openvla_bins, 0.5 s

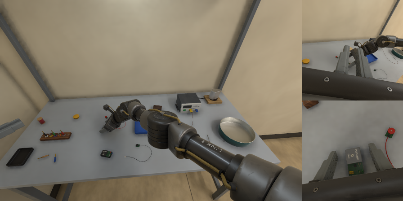R -284 158 783, -70 44 56, 20 -63 75, 64. L -463 81 446, 57 -48 67, 82 31 -48, 14. Camera 647, 0 -76 -65

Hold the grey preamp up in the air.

128 127 128 128 128 128 54 128 128 128 128 128 128 33
